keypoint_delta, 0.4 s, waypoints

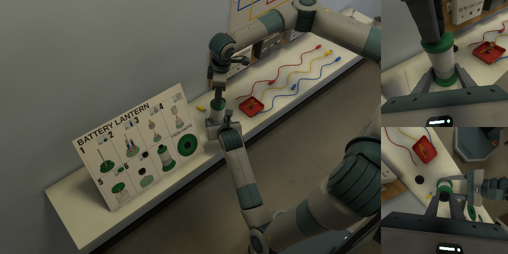R 103 965 870, 0 100 0, -12 0 -99, 29. L 103 1092 870, -13 57 81, 99 0 16, 67. Base. Camera 1123, 0 79 61, 100 0 0

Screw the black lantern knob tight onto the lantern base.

R501500500527501467470501532 L500502500487498498512498502 B500500500
